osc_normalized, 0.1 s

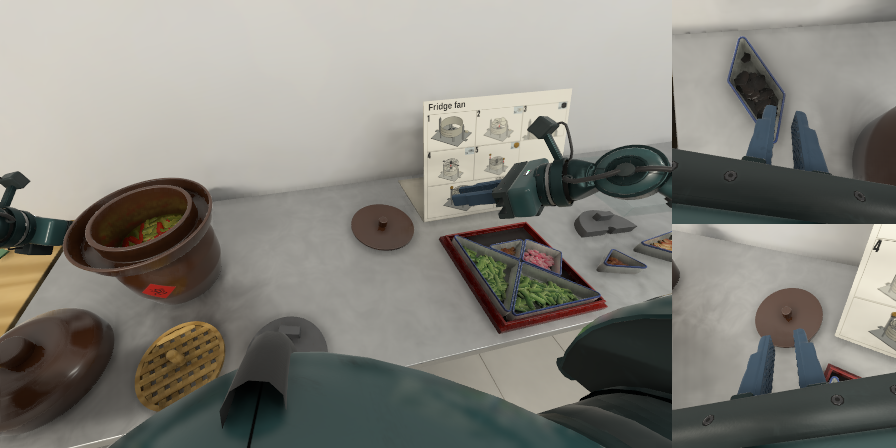R 424 -333 195, 64 46 -61, 58 -81 -1, 21. L 597 426 82, 58 -22 -79, -36 -93 0, 18. Base. Camera 108 -17 510, 68 -15 -72, -22 -98 0

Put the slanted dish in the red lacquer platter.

[0.000, 0.000, 0.000, 0.000, 0.000, 0.000, 0.62, 0.041, -0.017, -0.052, -0.001, 0.000, 0.006, 0.68, 0.000, 0.000, 0.000]
